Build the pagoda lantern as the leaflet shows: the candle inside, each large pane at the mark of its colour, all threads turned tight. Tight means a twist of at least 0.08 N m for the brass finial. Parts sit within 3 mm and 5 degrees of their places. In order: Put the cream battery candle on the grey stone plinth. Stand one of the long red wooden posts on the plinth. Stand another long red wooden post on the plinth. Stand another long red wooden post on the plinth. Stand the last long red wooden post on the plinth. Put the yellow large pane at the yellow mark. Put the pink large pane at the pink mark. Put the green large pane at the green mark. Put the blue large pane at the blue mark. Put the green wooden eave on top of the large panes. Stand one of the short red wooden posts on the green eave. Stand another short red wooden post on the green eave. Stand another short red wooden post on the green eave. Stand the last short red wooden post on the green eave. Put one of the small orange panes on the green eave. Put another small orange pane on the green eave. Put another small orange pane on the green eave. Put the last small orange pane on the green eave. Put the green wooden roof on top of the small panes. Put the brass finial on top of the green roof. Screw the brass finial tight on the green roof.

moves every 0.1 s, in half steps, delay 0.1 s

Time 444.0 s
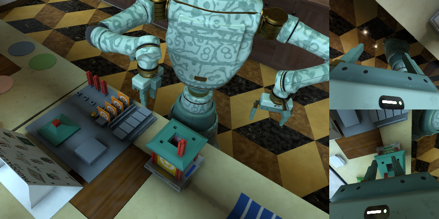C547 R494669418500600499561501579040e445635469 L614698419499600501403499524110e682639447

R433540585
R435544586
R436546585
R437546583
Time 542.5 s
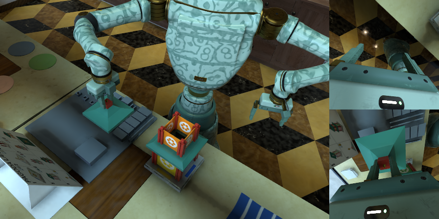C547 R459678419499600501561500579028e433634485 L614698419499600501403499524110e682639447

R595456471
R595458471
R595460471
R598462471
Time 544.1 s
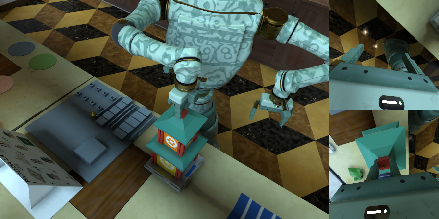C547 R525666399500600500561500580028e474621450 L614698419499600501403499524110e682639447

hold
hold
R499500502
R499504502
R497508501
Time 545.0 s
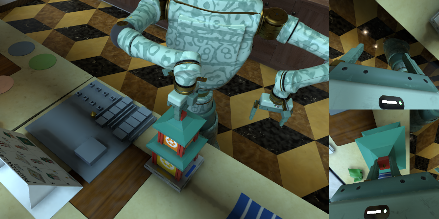C547 R524669399499600500560500580028e473623450 L614698419499600501403499524110e682639447

R500506500
R499506502
R501508503
R501508503
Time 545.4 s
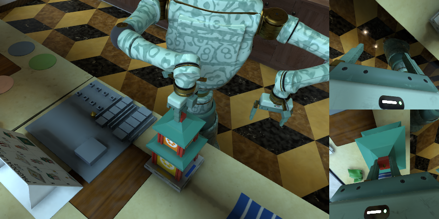C547 R524671399499600500561501580028e473624450 L614698419499600501403499524110e682639447

R499506502
R499502502
hold
hold
R499498502
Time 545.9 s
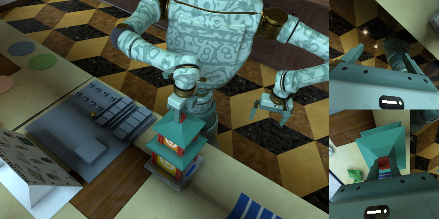C547 R524672399499600500561500580028e473625450 L614698419499600501403499524110e682639447

hold
hold
R500498500
hold
hold
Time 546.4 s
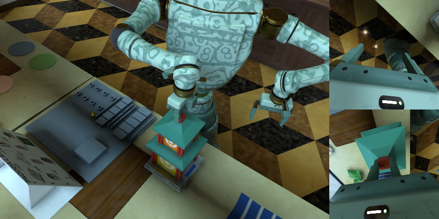C547 R524672399499600500561500580028e473625450 L614698419499600501403499524110e682639447

hold
hold
R499498502500500500518
hold
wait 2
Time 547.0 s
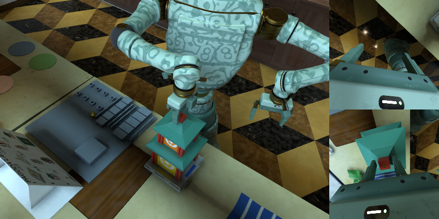C547 R524672399499600500561500580046e473625450 L614698419499600501403499524110e682639447

hold
hold
R502484501
R501466503
R498444503
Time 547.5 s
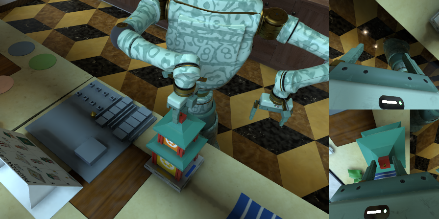C547 R524668399499600500560500580046e473622450 L614698419499600501403499524110e682639447

R489432509
R461446529
R431476547
R415506556
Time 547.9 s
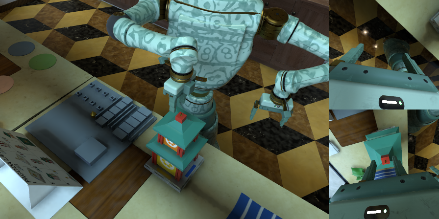C547 R519658403499600500561501580046e470616452 L614698419499600501403499524110e682639447

R415526556
R418538555
R420544556
R421548555e431542561
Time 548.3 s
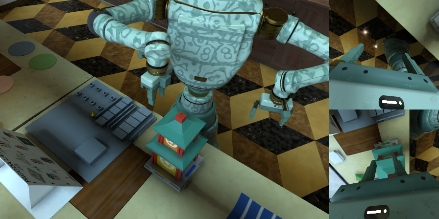C547 R501664414500600500561501580046e451619463 L614698419499600501403499524110e682639447

R421550555e434548566
R422554553e442542569
R423554551
R425556552
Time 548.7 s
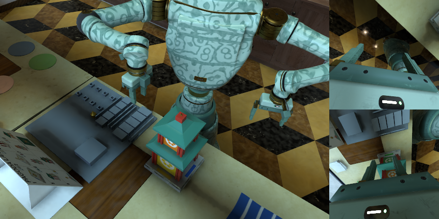C547 R482676426500600500561500580046e435629481 L614698419499600501403499524110e682639447

R426558551
R427558549
R427558549
R427558549
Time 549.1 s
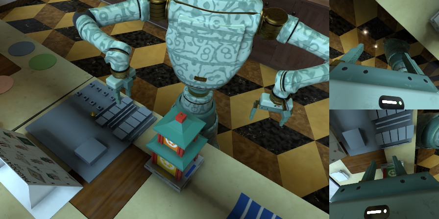C547 R467689436500600500560500580046e427636498 L614698419499600501403499524110e682639447

R427560549
R428562547
R431564547
R432564545499502502500
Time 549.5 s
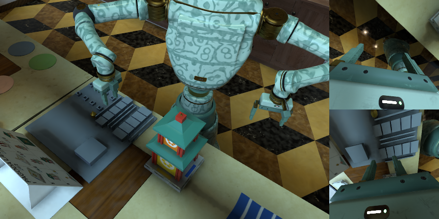C547 R453700445500600501560499580046e425639510 L614698419499600501403499524110e682639447

R432566545
R433568544
R436570543
R437572542
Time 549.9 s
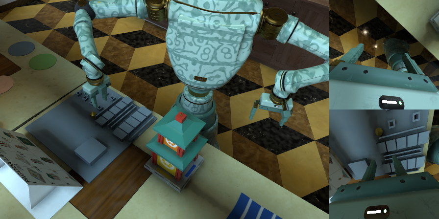C547 R439715455500600500561499579046e424639522 L614698419499600501403499524110e682639447

R442574538
R454568531
R467558523
R481542514
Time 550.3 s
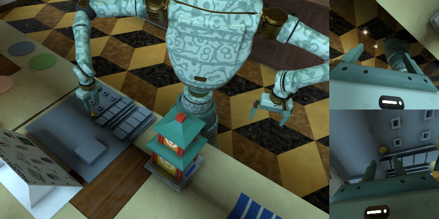C547 R428730462501600500561499579046e424640526 L614698419499600500403499524110e682639447

R491530506
R498516503
hold
hold
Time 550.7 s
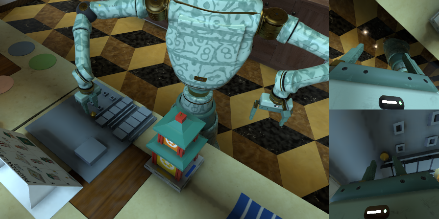C547 R426736463500600500561500579046e424642525 L614698419499600501403499524110e682639447

hold
hold
hold
R501498498
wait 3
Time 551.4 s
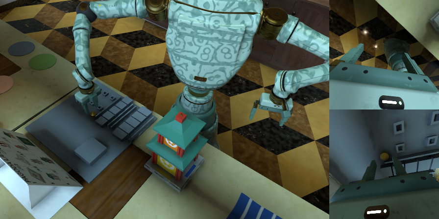C547 R426736463500600500561500579046e424642525 L614698419499600501403499524110e682639447

R500502500
R500506500
R500510500
R501510503
R501510503
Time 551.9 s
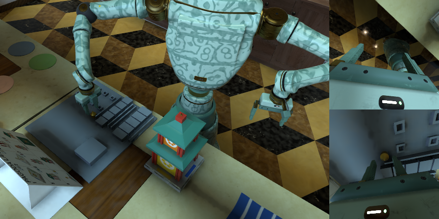C547 R426738463500600500561500579046e424643524 L614698419499600501403499524110e682639447

R500510500
R500510500
R501510503
R501510503
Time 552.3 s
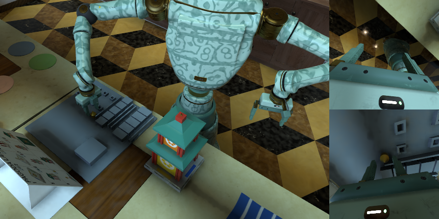C547 R426740463500600500561500579046e424644524 L614698419499600501403499524110e682639447

R500510500499500502500
R500508500
R500508500
R501510503
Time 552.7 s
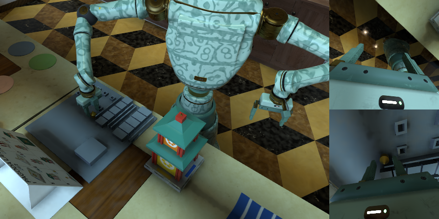C547 R426742463500600500561500579046e425645523 L614698419499600501403499524110e682639447

R501510503
R500510500
R500510500
R500510500
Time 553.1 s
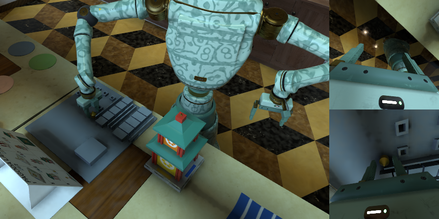C547 R426744463500600500561500579046e425646522 L614698419499600501403499524110e682639447

R500510500
R500508500
hold
hold
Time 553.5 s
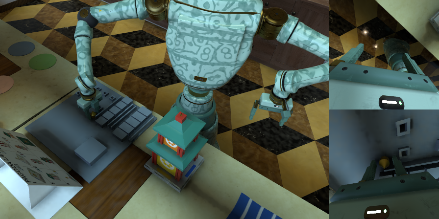C547 R426746463500600500561500579046e425647522 L614698419499600501403499524110e682639447

hold
R502498501500500500460
R500500500500500500460
R500500500500500500462
hold
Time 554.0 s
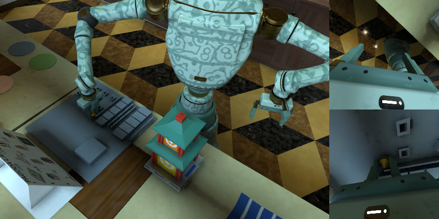C547 R426746463500600500561500579027e425647522 L614698419499600500403499524110e682639447

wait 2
R500482500
R500460500
R503434499
R506420499500502500500
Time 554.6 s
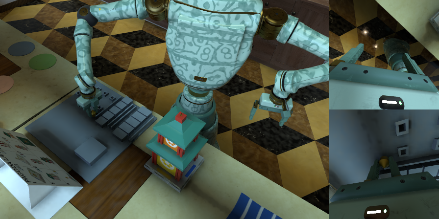C547 R426741463499600500561501579027e424643525 L614698419499600501403499524110e682639447

R507424497500514500500
R508438496501526498500
R511448495501534498500
R510452492501538498500
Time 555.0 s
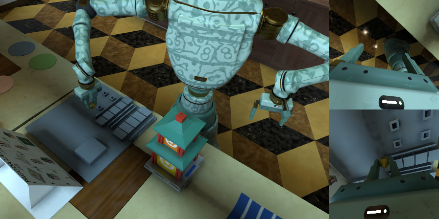C547 R428727463499600500569501573027e424639528 L614698419499600500403499524110e682639447

R512454494500540500500
R513454492500538500500
R516454491500538500500
R516454491501538498500
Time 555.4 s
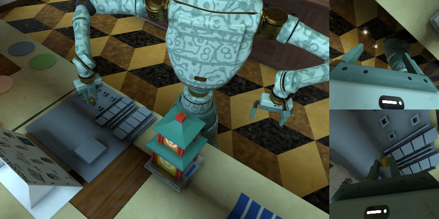C547 R430717461499600500586501551027e424637529 L614698419499600501403499524110e682639447

R517454490501538498500
R518456488500538500500
R521458488498538499500
R521460488498538499500
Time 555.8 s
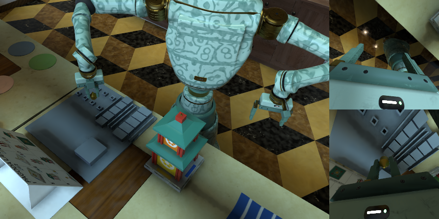C547 R433708459499600500597501525027e424635529 L614698419499600501403499524110e682639447

R522460486501538498500
R523460484501538498500
R526460484500538500500
R526462484500538500500
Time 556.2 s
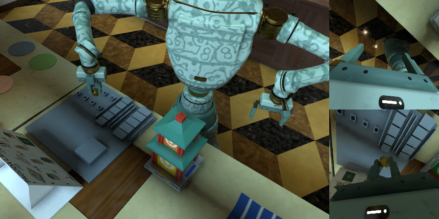C547 R439698455500600500600500493027e423635526 L614698419499600501403499524110e682639447

R527464482500538500500
R527464482498538499500e500494476
R530464482498540499500e500490476
R531466483501540498500
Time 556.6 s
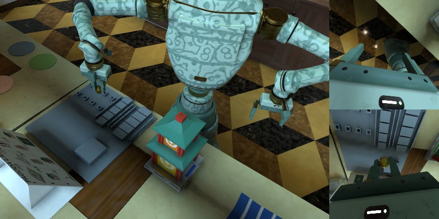C547 R443691452499600500595501469027e423635522 L614698419499600501403499524110e682639447

R531468483501538498500
R531468480500538500500
R532470478500538500500
R532472478500538500500
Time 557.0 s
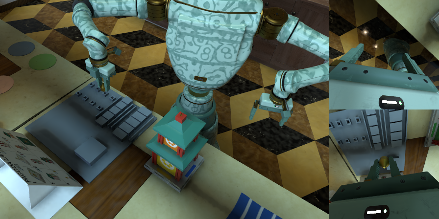C547 R451684447499600500580501440027e424634514 L614698419499600501403499524110e682639447

R534472480498538499500
R535472478498538499500
R535474478500538500500
R535474478501538498500
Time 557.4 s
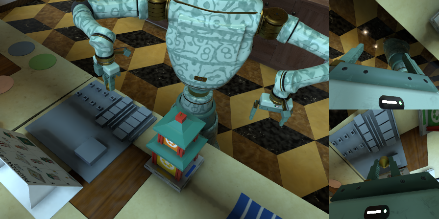C547 R458678442500600500560500420027e425632506 L614698419499600500403499524110e682639447

R535476478501538498500
R536476476498538499500
R536478476498538499500
R536478476498538499500
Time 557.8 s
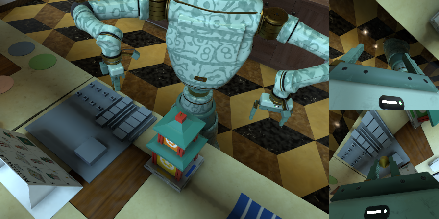C547 R464674438500600500539500408027e427629500 L614698419499600501403499524110e682639447

R536480476500538500500
R539480476500538500500
R539480476500538500500e518458467
R540480477498536499500e525426471 Le500498500
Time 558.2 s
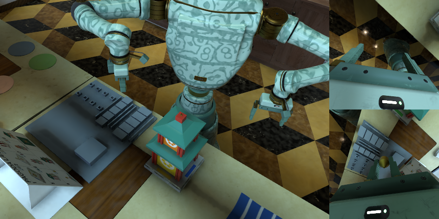C547 R472669433500600500512500401027e430625492 L614698419499600500403499524110e682639447

R542482475498536499500e535392478
R542484475499538497500e548382480
R540482474499538497500e561380482
R539482476500538500500e574386481
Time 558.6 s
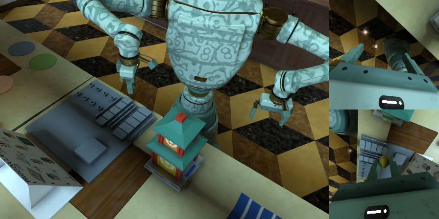C547 R481666428500600500484500401027e437605486 L614698419499600501403499524110e682639447

R538484477500538500500e585398479
R540484474500536500500e592412479
R550482467497532501500e597430472
R563482458497526501500e600450465
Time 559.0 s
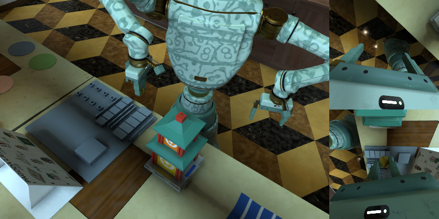C547 R490663421499600501454500411027e460580480 L614698419499600501403499524110e682639447

R577482449500514500500e597474455
R581484447e585494452
R557492464498498499500e551502469
R521498488
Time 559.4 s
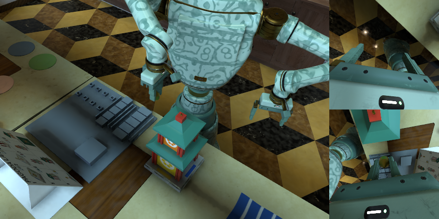C547 R504660412499600501446500416027e475576472 L614698419499600500403499524110e682639447

hold
hold
hold
hold
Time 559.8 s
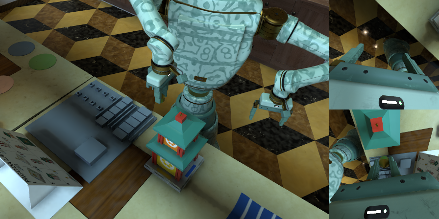C547 R506660410500600499447499415027e477577471 L614698419499600500403499524110e682639447

hold
hold
R499498504
hold
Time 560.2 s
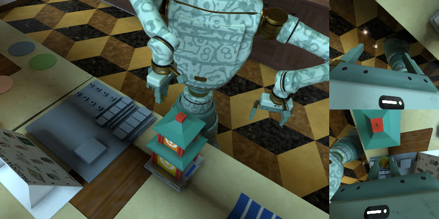C547 R506660410500600499447499415027e477577471 L614698419499600501403499524110e682639447

hold
hold
R499500502500478500500e479516495
R499500502500452500500e454536490
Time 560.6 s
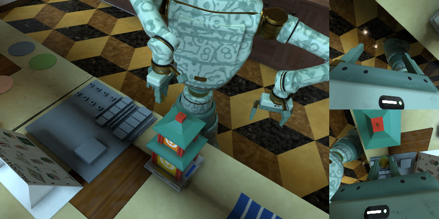C547 R506660411500600499452499412027e475578471 L614698419499600501403499524110e682639447

R497500501500426500500e446546487
R497498501499406502500e447552485
R499498502499394502500e451554486
R500498500499392502500
